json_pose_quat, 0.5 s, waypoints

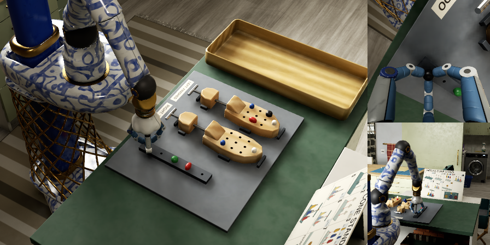R 402 -121 38, 1 2 -100, 99 17 1, 18, tips 0 -18 133, 15 8 133, -15 8 132. Base. Camera 1097 -1032 1357, -36 58 -73, 84 54 1
{"arm": {"position": [0.402, -0.121, 0.038], "rotation": [0.003, -0.643, -0.765, -0.011], "gripper": 0.018, "thumb": [0.000, -0.018, 0.133], "index": [0.015, 0.008, 0.133], "middle": [-0.015, 0.008, 0.132]}, "base": [0.000, 0.000, 0.000]}

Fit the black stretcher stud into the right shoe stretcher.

{"arm": {"position": [0.432, -0.107, 0.090], "rotation": [-0.043, -0.642, -0.765, -0.034], "gripper": 0.004, "thumb": [0.000, -0.016, 0.131], "index": [0.012, 0.007, 0.130], "middle": [-0.011, 0.006, 0.131]}}
